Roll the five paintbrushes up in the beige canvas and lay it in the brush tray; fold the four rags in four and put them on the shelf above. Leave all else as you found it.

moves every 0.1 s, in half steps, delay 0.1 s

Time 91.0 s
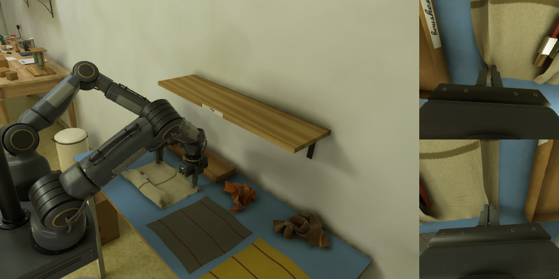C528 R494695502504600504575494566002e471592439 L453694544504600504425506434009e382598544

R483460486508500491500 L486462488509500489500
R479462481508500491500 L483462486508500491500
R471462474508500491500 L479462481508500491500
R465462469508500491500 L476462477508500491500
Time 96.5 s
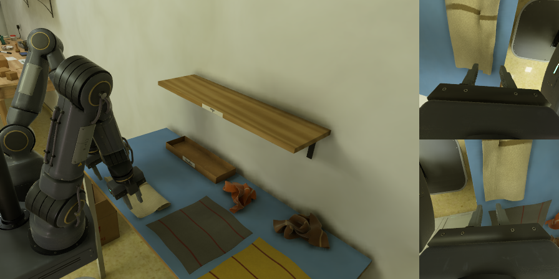C528 R447681454517597515573478564033e437557404 L409685501518597516427524436049e362566521

R539480467493498508500 L537498491496500507507
R547482465493498508500 L544498490494500506500
R554482461492500507503 L549500491494500506507
R559484460492500507500 L552500493495500504500
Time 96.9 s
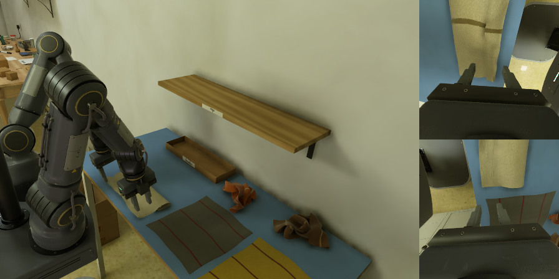C528 R456677448511599510574485565035e436558394 L417685499513598512426518435062e368569524

R566486457493500508500 L558500491495500504507
R574488454493500508500 L565500491494500506500
R578490452492500507504 L569500491494500506506e549538514
R582492452492498507500 L575500494495500504500
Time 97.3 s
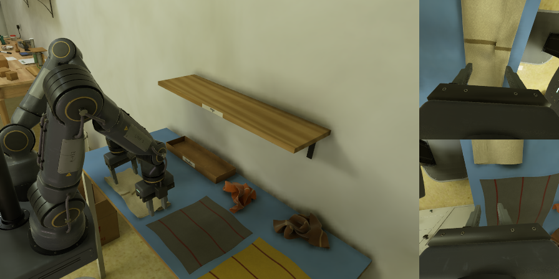C528 R470674439505600505575493565038e437558391 L429685497509599508426512434076e377575526

R582492452492498507500 L572500494495500504500
R552496469495500504500 L544500495
L515498497
hold
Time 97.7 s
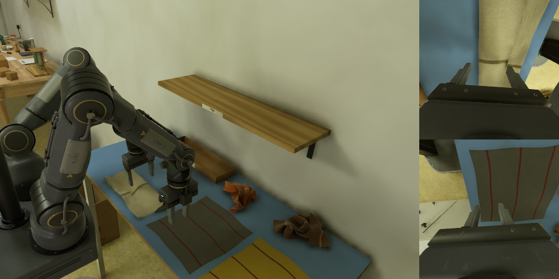C528 R485673430500600500575500566042e442560393 L443686496505600505425507434082e386582527

L497498501500500500500
hold
hold
R498498499
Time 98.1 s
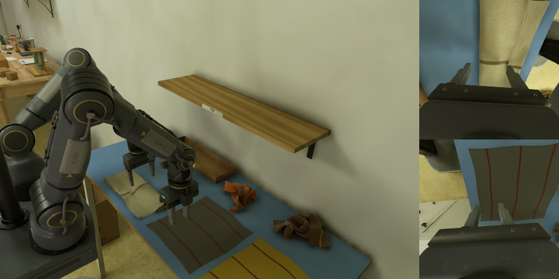C528 R486673430500600500575500566042e442560393 L444685496505600505425507434082e386582527

hold
L497498501
L496498503
hold
hold
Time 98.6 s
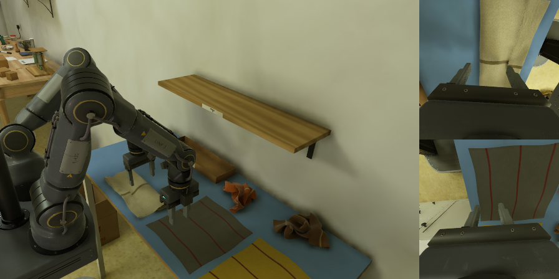C528 R486673430500600500575500566042e442560393 L444685496505600505425507434082e386582527

hold
L498516499499500502500
L498534499498500503497
L498538499496500503500
L498532499496500503500
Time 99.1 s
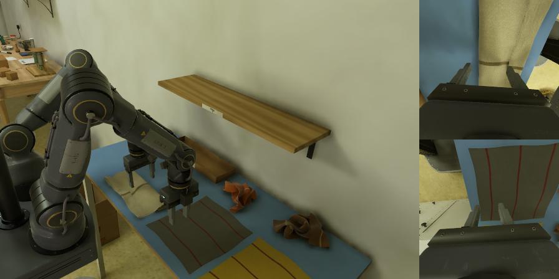C528 R486673430500600500575500566042e442560393 L444688496504600504425506434082e388584528

L497528501496500503496
L499522502498500503497
L497516501498500503500
L498508499496500503500
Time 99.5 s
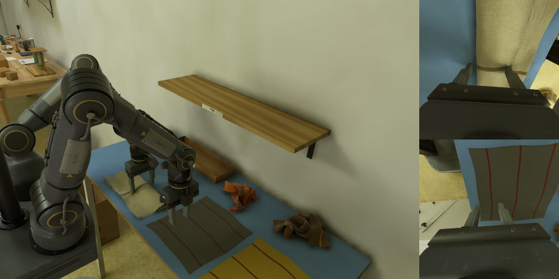C528 R486673430500600500575500566042e442560393 L444695496501600501425502434076e391588529

L498504499
hold
hold
L497500501501500498493
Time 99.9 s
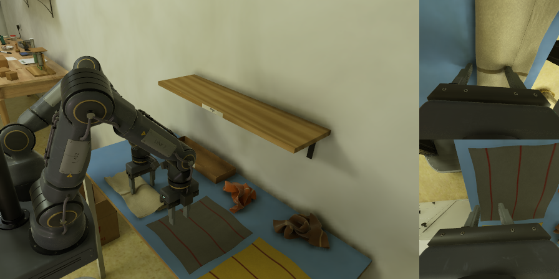C528 R486673430500600500575500566042e442560393 L444697496500600500425500434076e392590530

hold
hold
L500500500500500500500
L500500500500500500493
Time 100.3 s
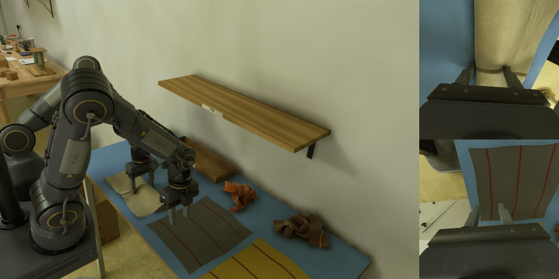C528 R486673430500600500575500566042e442560393 L443697496500600500425500434069e392589530

hold
hold
L498498499500500500490
L498498499500500500490
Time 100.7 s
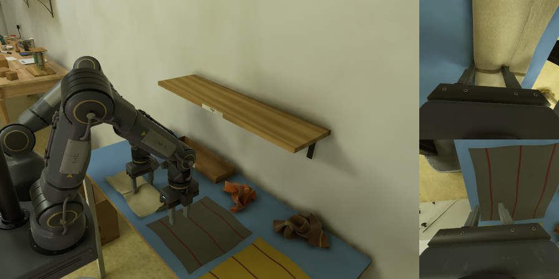C528 R486673430500600500575500566042e442560393 L444697496500600500425500434062e392590530

L497500501
hold
L497500501501500498493
hold
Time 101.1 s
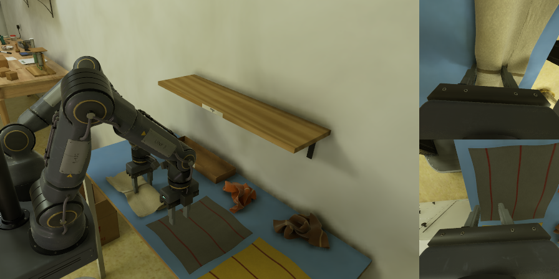C528 R486673430500600500575500566042e442560393 L444697496500600500425500434053e392590530

L497500498500500500490
L498500499500500500490
hold
L497500501
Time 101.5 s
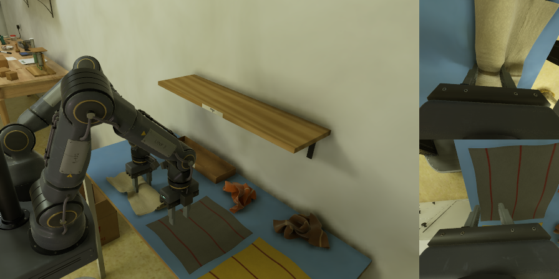C528 R486673430500600500575500566042e442560393 L444697496500600500425500434047e392589529

L497500501500500500490
L497500501500500500490
L498500499500500500490
hold
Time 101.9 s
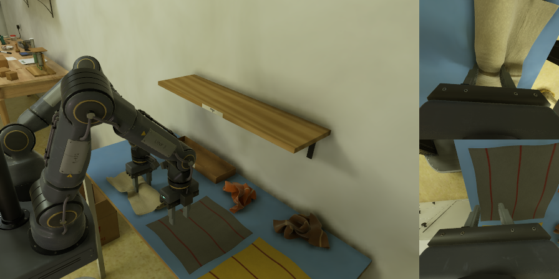C528 R486673430500600500575500566042e442560393 L444697496500600500425500434046e392590529

hold
hold
hold
hold
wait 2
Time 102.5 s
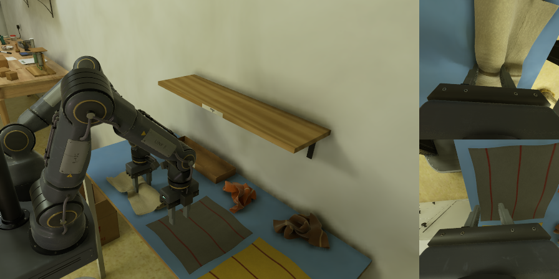C528 R486673430500600500575500566042e442560393 L444697496500600500425500434046e392590529

hold
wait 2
L496488500
L496478500
L497470498
